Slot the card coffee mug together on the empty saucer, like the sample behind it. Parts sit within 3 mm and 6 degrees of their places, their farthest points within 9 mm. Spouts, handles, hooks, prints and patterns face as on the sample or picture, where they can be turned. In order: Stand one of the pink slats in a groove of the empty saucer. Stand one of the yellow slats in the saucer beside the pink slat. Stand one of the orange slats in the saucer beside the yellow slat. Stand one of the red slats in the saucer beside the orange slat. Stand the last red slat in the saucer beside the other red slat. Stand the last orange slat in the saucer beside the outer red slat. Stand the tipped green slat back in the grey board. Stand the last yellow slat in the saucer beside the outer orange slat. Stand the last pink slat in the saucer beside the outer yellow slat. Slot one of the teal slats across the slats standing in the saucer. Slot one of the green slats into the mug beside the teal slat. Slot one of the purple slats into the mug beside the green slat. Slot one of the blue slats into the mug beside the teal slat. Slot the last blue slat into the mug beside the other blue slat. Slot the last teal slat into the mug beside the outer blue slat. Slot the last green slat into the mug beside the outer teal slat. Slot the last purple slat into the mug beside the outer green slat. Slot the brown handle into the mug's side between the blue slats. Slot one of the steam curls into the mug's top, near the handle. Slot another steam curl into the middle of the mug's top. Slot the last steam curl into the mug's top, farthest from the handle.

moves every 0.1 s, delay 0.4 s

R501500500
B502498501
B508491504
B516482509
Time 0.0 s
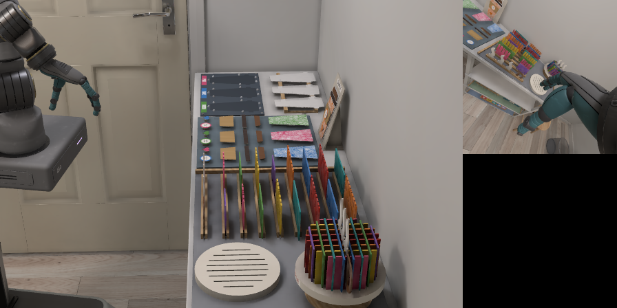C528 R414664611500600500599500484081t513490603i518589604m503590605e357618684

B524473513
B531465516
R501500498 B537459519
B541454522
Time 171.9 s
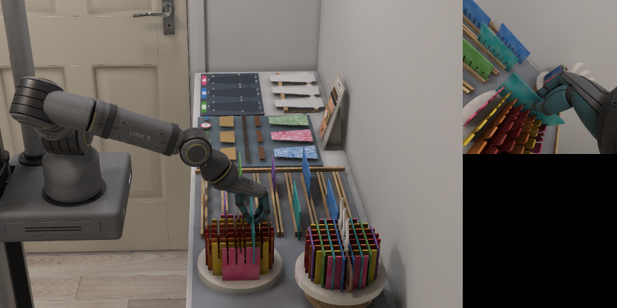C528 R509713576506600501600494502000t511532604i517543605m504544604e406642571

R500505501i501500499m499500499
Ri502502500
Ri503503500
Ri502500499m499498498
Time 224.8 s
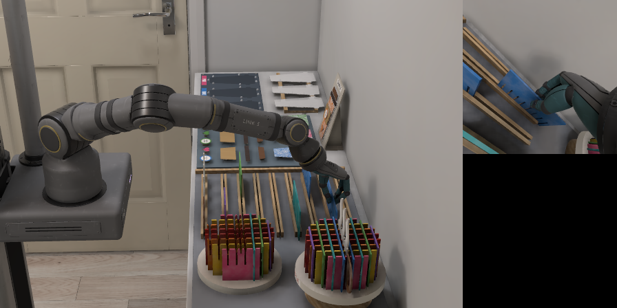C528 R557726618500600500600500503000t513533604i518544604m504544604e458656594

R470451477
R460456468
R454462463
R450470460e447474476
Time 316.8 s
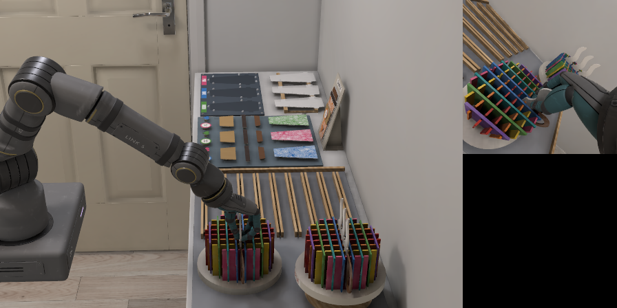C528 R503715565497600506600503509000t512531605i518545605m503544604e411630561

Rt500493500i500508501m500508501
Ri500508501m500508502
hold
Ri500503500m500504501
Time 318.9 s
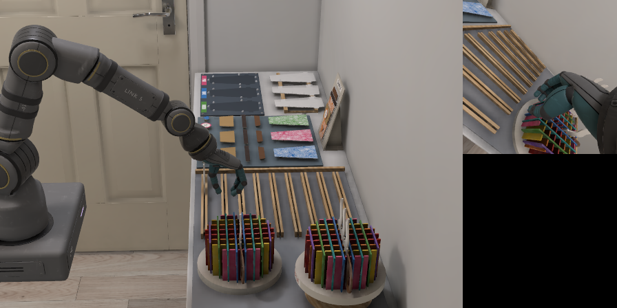C528 R492711610498600503600502506020t512523604i517555605m503555605e404622585

R480510568499501498500
R482509559499501498500
R486507547499501499500e508507518
R491505531
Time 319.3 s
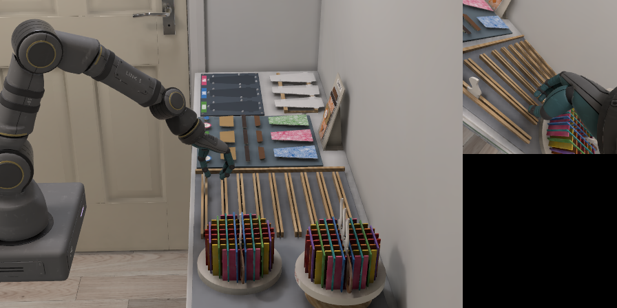C528 R487713629498600501600502504020t512523604i517555605m503555605e404622594

R495503517
hold
hold
hold
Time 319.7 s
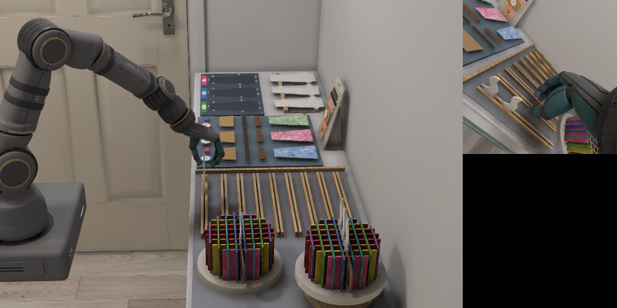C528 R481716647500600500600500503020t512523604i517555605m503555605e406624601

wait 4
R500499498
hold
hold
hold
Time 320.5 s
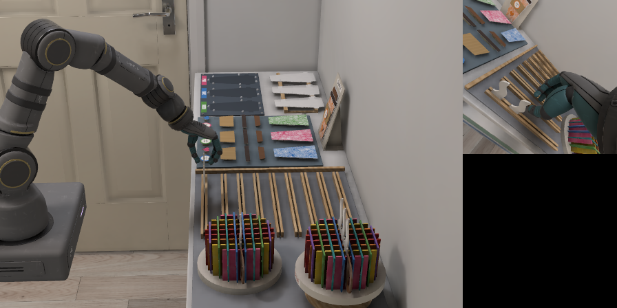C528 R481716648500600500600500503020t512523604i517555605m503555605e407625601

hold
R501510499t500502500i500498500m500499500
R501521499t501508498i500496499m500497499
R501531499t500502500i500499500m500498500
R501535499t501505499i500497499m500498499
R500534499t502514495i500491497m500495498
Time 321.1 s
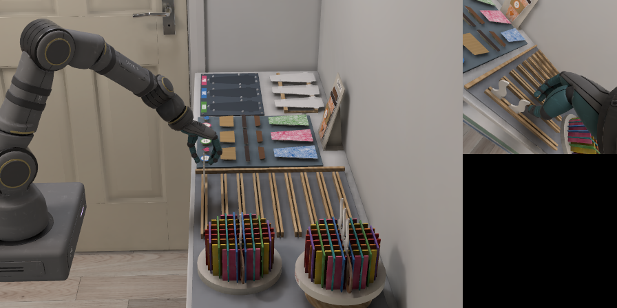C528 R481717648500600500600500503019t512523604i517555605m503555605e407625601

R500531499t500499500i500500501m500501500
R500521499t500506498i500496499m500497499
Rt501513495i500492497m500495499
Rt502519492i500487494m501492497
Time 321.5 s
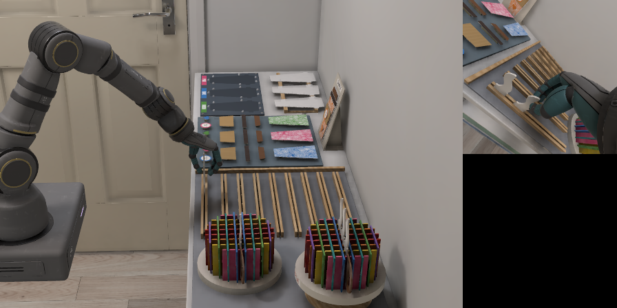C528 R481727648500600500600500503008t513531603i517550604m503552604e410628606

R501501499t502515494i500492497m500495499
Rt501508498i499496499m500499500
Rt500500501i499502501m500502502
Rt499498503i499494499m500496501
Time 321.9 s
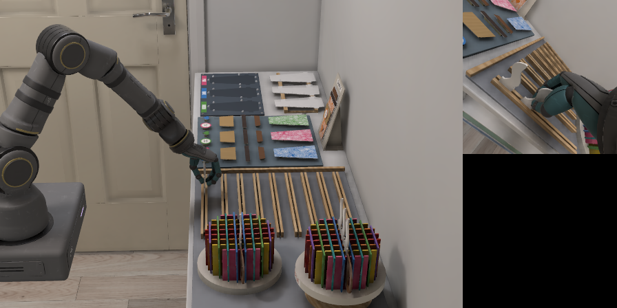C528 R481732648500600500600500503000t513535601i518545603m504547603e412630608

Rt500503502i500493499m500492500
Rt500506501m500496500
Rt500506500i500493499
Rt501509499m501500498
R500501499t501510497i500494499m501500498
hold
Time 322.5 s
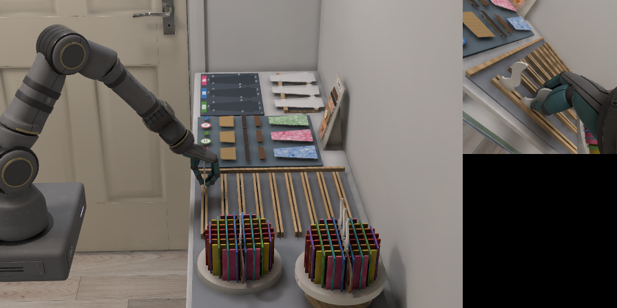C528 R481732648500600500600500503000t512531605i517543604m503543605e412630608

hold
hold
hold
R500491499
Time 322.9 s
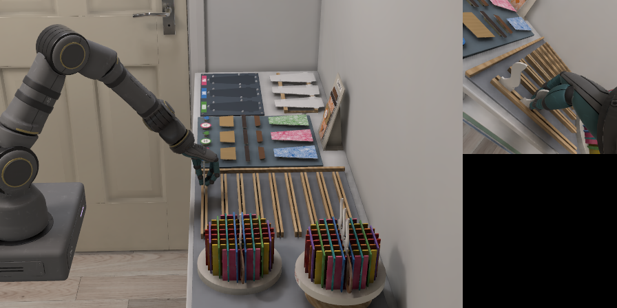C528 R481732647500600500600500503000t513532606i519543605m504545604e412630608

R500479499
R501461497
R503449492
R507449476
R512456458
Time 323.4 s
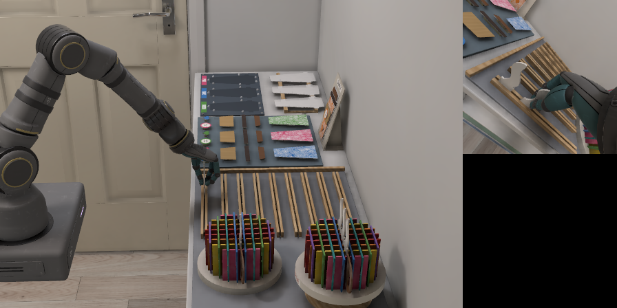C528 R481730648500600500600500503000t513532606i519543606m504545604e411629607

R517467442
R519474433
R521479429
R521483427
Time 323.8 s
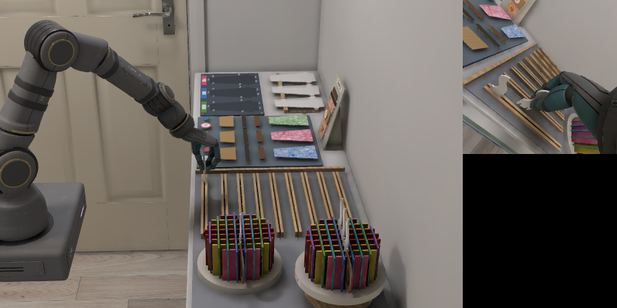C528 R483715642500600500600500503000t513532606i519543605m504545604e405624599

R522486426
R522488426
R522492426
R522494426
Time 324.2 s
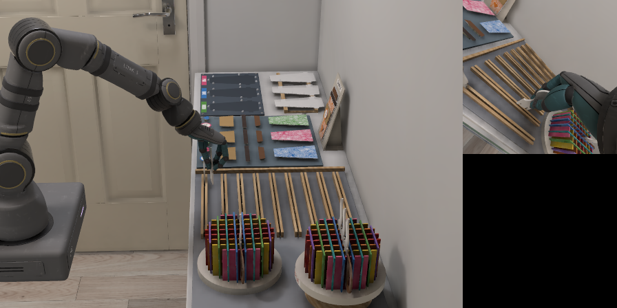C528 R488709624500600500600500503000t513532606i519543605m504546604e401621591

R521498427
R520499431
R516501443
R512501457499499499500
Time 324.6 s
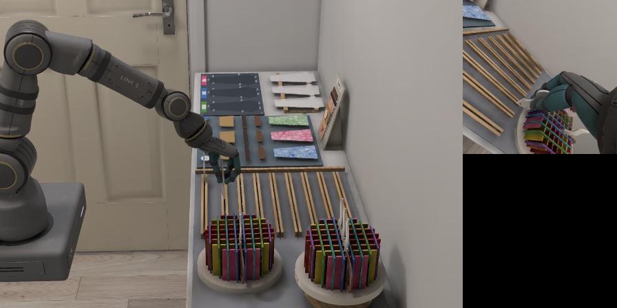C528 R495705601500600500600500503000t513532606i519543605m504546604e402621585

R507501474
hold
hold
R501500498500500500500
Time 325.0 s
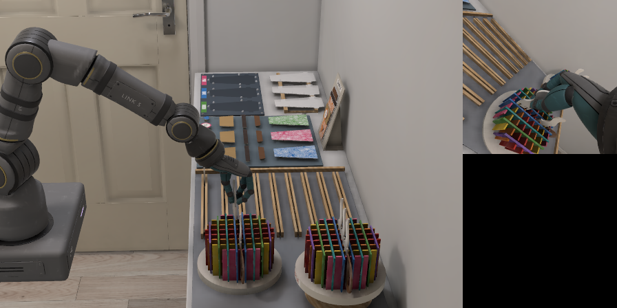C528 R502705579500600500600500503000t513532606i519542605m504546604e406623578

hold
hold
R500500499501502501500
R500500498501504501500
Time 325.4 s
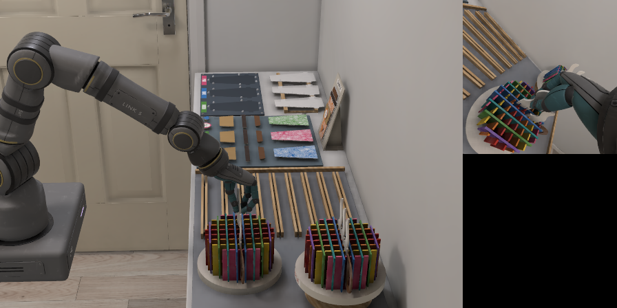C528 R502705576500600500600500504000t513532606i519542605m504546604e406623576

R501500497501506501500
R501500496502507501500
R501500495502507501500
R501500495502507502500
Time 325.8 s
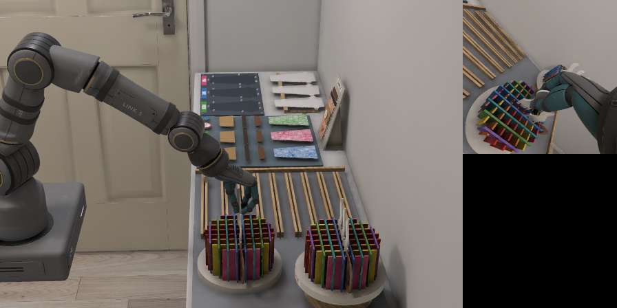C528 R502705576500600500600500502000t513532606i519542605m504546604e407623577

R501500496501506502500
R501501497501505502500
R500505498501504501500
R500510498
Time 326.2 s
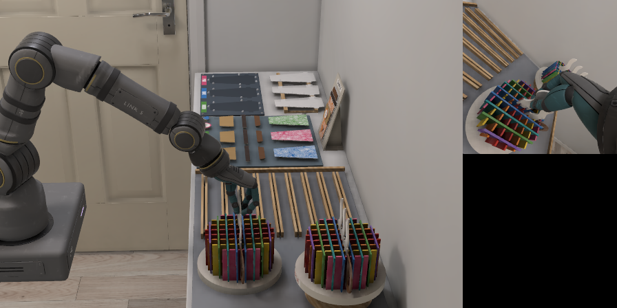C528 R503705574498600503600502494000t513532606i519542605m504546604e407623577

R500513499500501500500
R500515500
R500515500
R500515499
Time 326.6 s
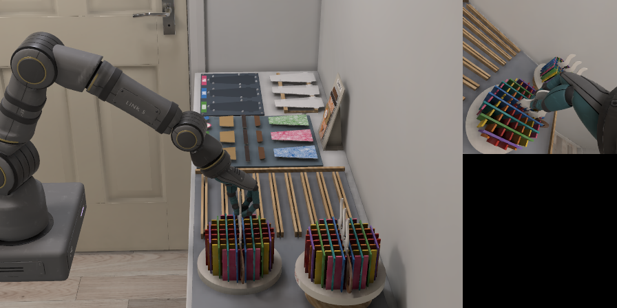C528 R503706574497600504599503490000t513532606i519542605m504546604e408624578

R500515499t500501498i498507501m499497500
R500514499t499499498m498496500
R500510500t498497497i498507501m499495500
Rt500500496i499502499m499494499
